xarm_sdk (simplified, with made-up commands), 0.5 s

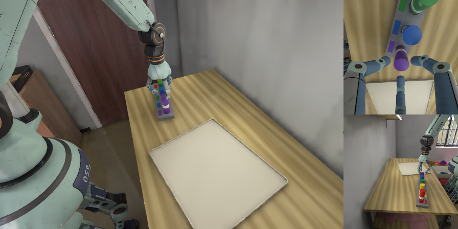R 440 232 129, 2 1 -100, 94 -35 1, 46, tips 0 -31 146, 26 15 146, -27 15 146. Base. Camera 328 -394 551, 16 74 -66, 95 -30 -11
arm.set_servo_cartesian([439.6, 232.3, 128.6, 179.3, -0.6, 69.7])
arm.set_gripper_position(272)
arm.move_thumb(0.0, -30.9, 146.3)
arm.move_index(26.5, 15.4, 146.4)
arm.move_middle(-26.8, 15.1, 146.3)
base.move(0.0, 0.0, 0.0)

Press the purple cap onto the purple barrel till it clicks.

arm.set_servo_cartesian([385.1, 204.5, 206.1, 179.3, -0.5, 69.7])
arm.set_gripper_position(273)
arm.move_thumb(0.0, -31.0, 146.1)
arm.move_index(27.4, 15.8, 146.3)
arm.move_middle(-26.3, 15.0, 146.2)
base.move(0.1, 0.1, 0.0)
